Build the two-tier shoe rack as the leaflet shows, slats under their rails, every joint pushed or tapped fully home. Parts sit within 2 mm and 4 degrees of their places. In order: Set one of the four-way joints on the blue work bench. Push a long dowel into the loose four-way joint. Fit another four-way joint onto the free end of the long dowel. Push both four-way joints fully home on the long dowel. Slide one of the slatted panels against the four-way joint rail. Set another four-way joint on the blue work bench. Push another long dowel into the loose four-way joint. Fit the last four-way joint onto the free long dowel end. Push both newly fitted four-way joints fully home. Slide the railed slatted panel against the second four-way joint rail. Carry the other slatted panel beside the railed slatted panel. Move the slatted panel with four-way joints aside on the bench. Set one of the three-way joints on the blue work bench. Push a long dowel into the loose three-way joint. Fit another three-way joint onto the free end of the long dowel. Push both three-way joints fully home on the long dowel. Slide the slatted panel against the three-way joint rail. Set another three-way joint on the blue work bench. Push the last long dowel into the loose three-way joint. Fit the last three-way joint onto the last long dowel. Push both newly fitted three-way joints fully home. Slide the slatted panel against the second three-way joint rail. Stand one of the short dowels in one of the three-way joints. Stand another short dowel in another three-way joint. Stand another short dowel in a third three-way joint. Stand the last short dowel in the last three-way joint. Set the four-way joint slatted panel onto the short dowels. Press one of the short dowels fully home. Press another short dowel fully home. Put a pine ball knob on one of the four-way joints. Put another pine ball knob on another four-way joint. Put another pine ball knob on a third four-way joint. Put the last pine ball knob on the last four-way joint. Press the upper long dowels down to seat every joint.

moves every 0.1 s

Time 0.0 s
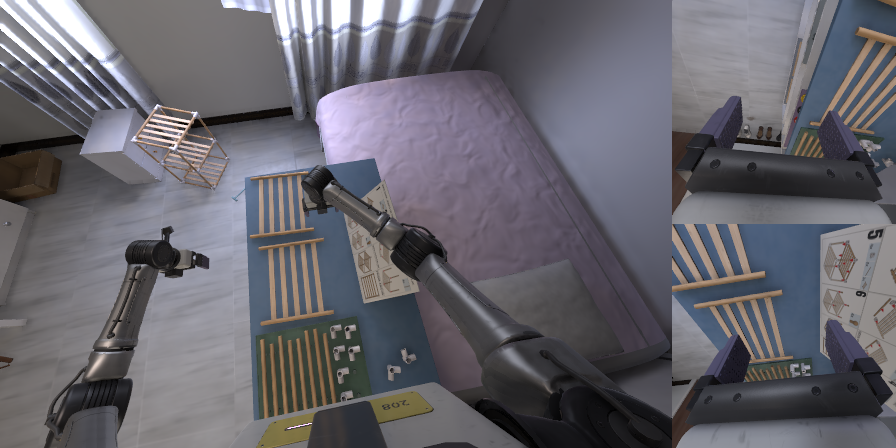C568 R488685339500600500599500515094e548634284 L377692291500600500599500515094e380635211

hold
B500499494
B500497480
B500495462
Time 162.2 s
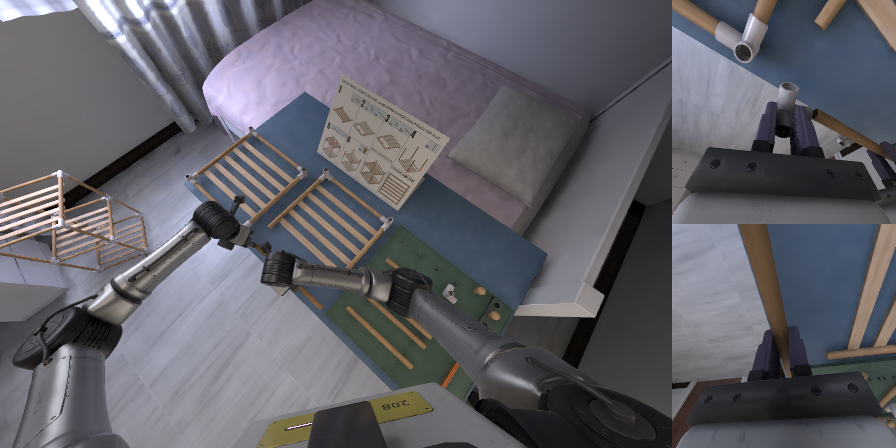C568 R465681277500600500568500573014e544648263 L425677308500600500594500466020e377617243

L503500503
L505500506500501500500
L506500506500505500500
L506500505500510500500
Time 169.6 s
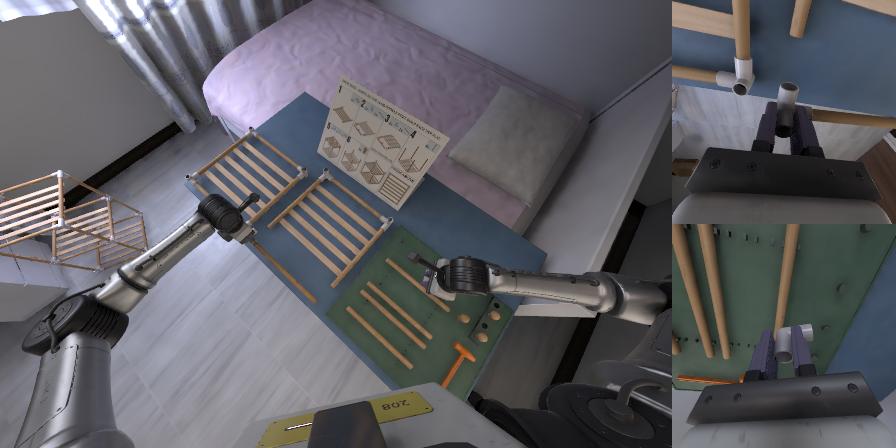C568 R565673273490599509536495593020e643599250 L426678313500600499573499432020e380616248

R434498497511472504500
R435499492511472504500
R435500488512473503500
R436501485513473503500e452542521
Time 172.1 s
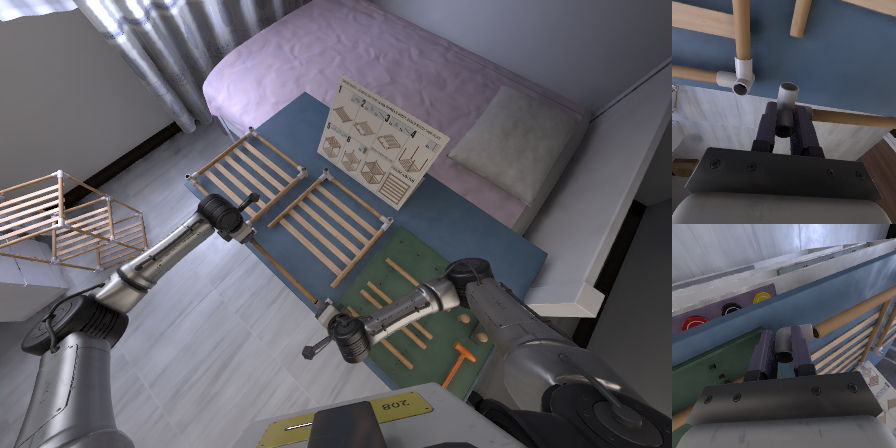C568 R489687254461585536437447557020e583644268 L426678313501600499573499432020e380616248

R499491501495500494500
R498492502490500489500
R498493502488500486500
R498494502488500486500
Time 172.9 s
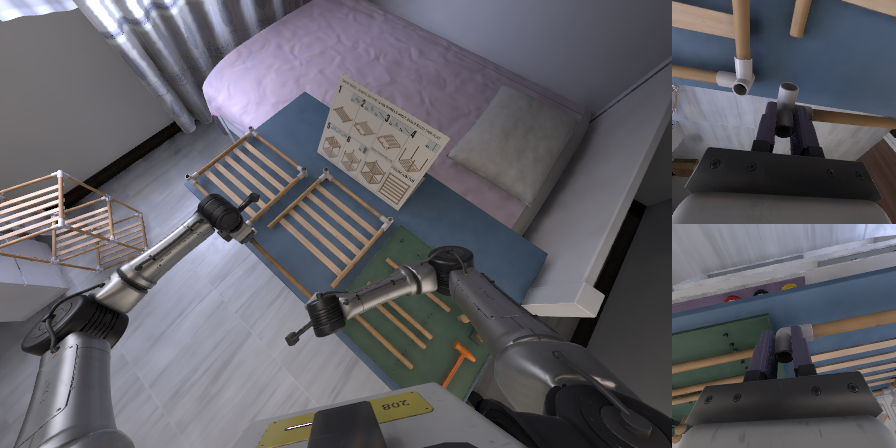C568 R488681255493600506426491567020e570641276 L426678313501600499573499432020e380616248

R496501503493500492500 L501506499
R495506503 L501512499
R496510503500500499500 L502515499
R496511503 L502516499
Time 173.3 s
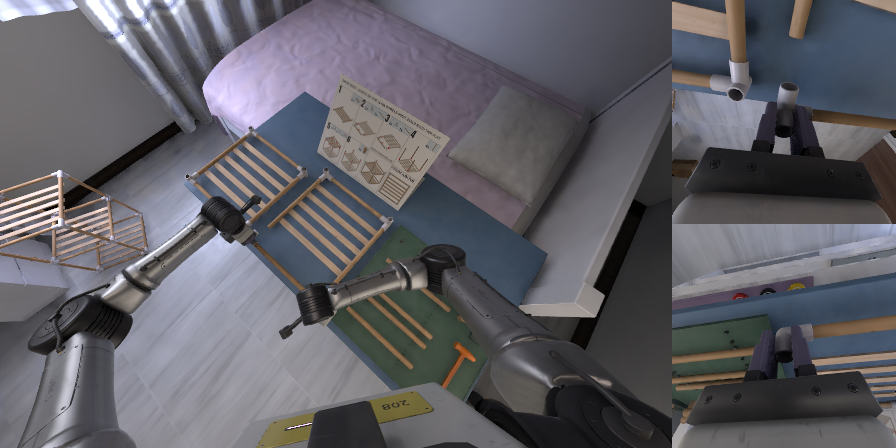C568 R486683257500600499426501567020e565641276 L426682313501600499573499432020e381618248

R496517503 L502520499
R497522502 L501524498
R499519501 L502519498
R499510501 L502511499
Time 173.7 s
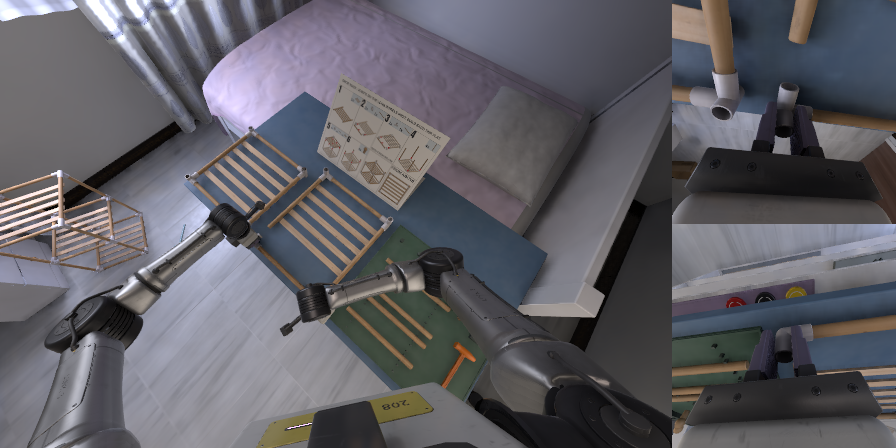C568 R485691257501600499426501567020e565643275 L426691313500600499573499432020e383621247

hold
R499501501 L501501499
hold
hold
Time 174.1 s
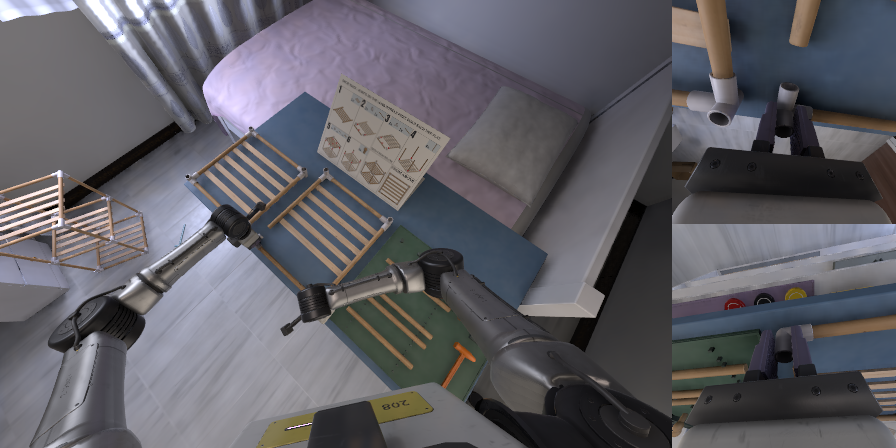C568 R485692258500600500426501567020e565643274 L426692313500600500573500432020e384622247

R499501500500500500520 L502500498499500499520
hold
hold
hold
hold
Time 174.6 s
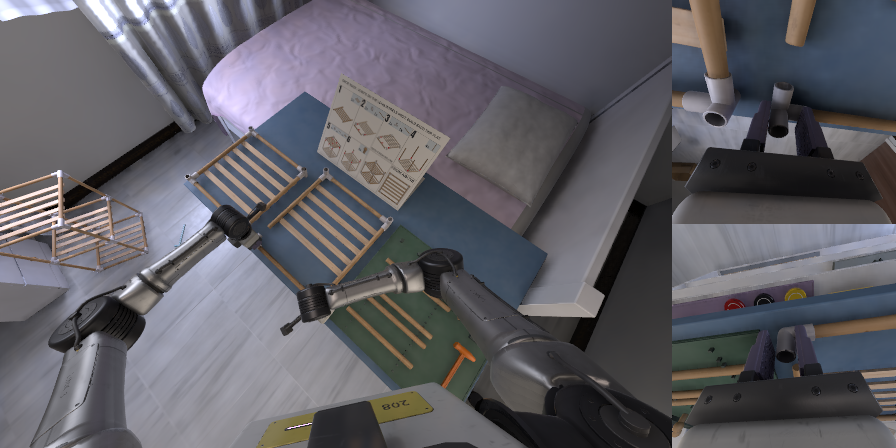C568 R485692258500600500426500567032e565643274 L427692312501600499573499432038e384622247

hold
hold
hold
R500501501502500502520 L500500500498500498520
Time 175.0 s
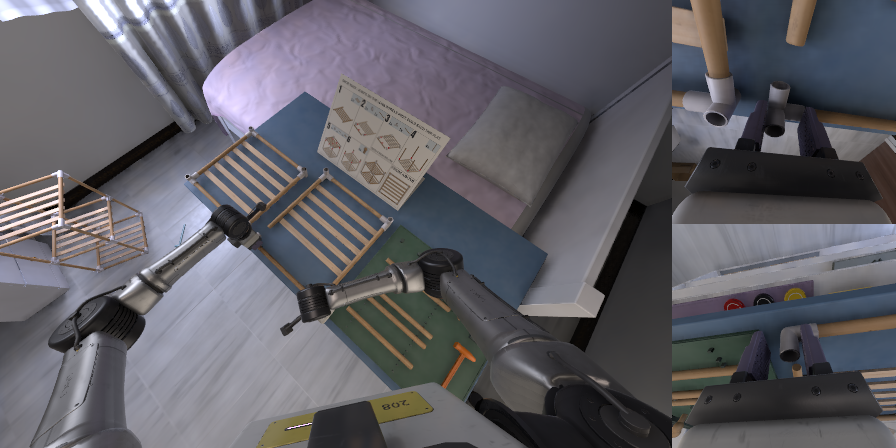C568 R485692258500600500426500567044e565643274 L427692312501600498573498432040e384622247

R499501502505500506500 L501500499495500494500
R498501503507500509500 L503500498492500491500
R498501503509500510500 L503501498491500490500
R498500503509500511500 L503501499491500490500
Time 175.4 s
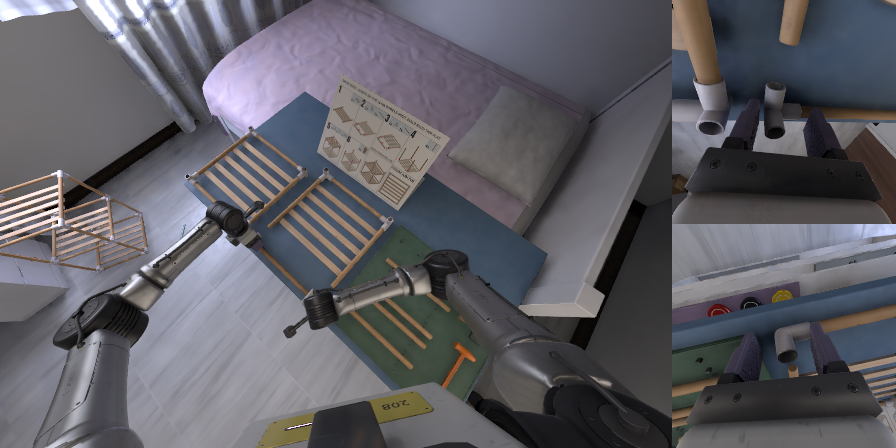C568 R484692259487598512427483566060e569643273 L428692312514598487572481433060e385622248

R497500503509500511500 L502501498491500490500
R497501503507500508500 L503501497493500492500
R495501504 L505501495
R493501506 L506501494
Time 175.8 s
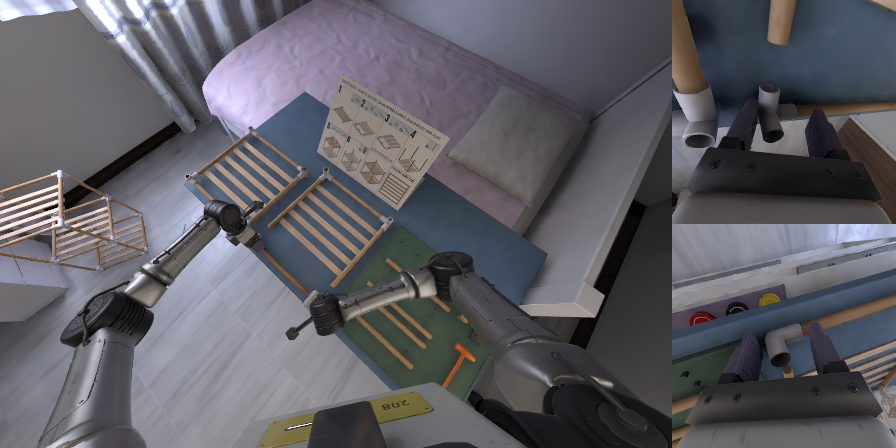C568 R482693261478596519429471564060e572644272 L430692310522595479570469435060e387623249

R492500506 L506501494
R493500506 L507500494
R491499508 L510501491
R490499510 L511501490
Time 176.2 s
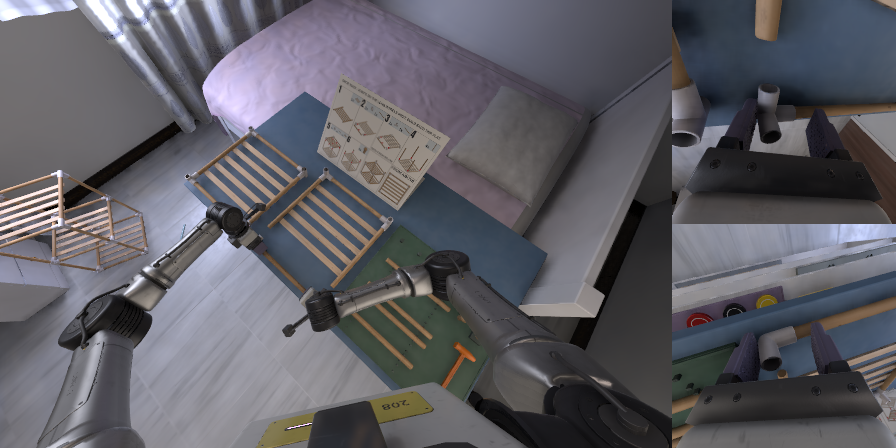C568 R481693262480596518428473565062e569643273 L431692309521596480571471435063e386624248

R489499510 L512501490
R489499511 L513502489
R489499511503500503507 L513503489497501497506
L513504490
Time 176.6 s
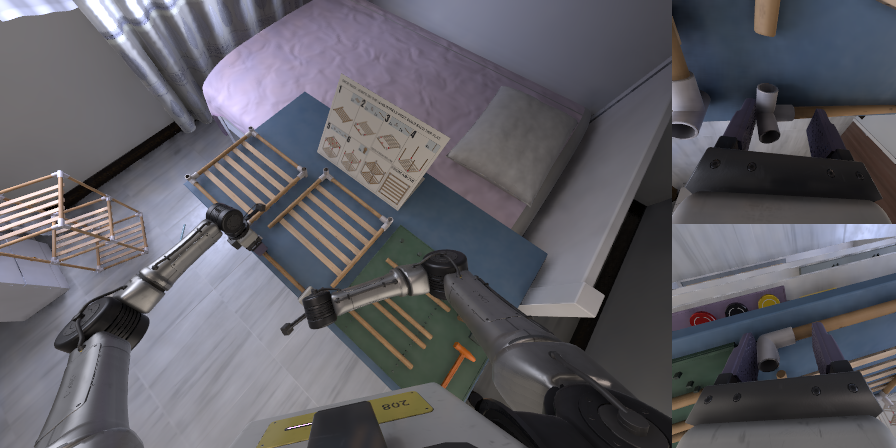C568 R480693262483597516428477565064e568643273 L431691308519597482572474435064e385623247

hold
hold
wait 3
R494498507 L509504494
R499498503 L504504499
